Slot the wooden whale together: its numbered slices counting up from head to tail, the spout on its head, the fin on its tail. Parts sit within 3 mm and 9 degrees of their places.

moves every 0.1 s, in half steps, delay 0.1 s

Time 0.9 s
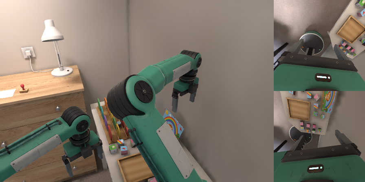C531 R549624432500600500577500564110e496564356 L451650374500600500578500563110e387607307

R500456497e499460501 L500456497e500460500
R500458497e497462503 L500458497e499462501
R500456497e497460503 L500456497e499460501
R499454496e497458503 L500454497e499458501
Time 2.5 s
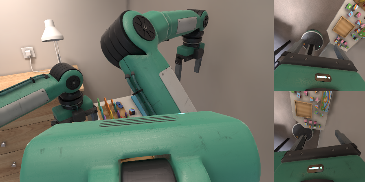C531 R549587432500600500577500564110e496527356 L451612374500600500578500563110e387570307

R499462496e496460504 L500464497e499464501
R500470494e497468506 L500472497e499470501
R501482496e499482504 L499484496e499484501
hold
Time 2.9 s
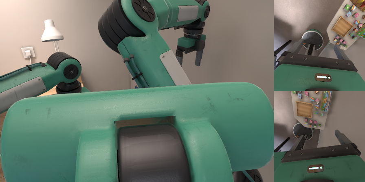C531 R549580432500600500577500564110e495519356 L451605374500600500578500563110e386562307

hold
L500496497
R500492497 L501492496
R499484496e497490503 L501484496e500490500
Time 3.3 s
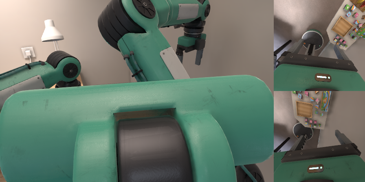C531 R549580432500600500577500564110e496518356 L451605374500600500578500563110e386562307

R500474494e497478503 L500474497e499478501
R500464494e497468503 L500464497e499468501
R500456497e499464504 L500458494e500462500
R500446497e500460503 L500448494e500456500
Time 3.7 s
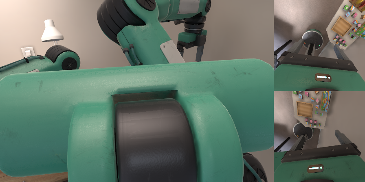C531 R549575432500600500577500564110e496514356 L451600374500600500578500563110e386557307

R500444497e500458503 L500446497e501456501
R500448494e497458503 L500448497e501458501
R499454496e497460503 L500452497e500458500
R499456496e497462503 L499454496e500460500
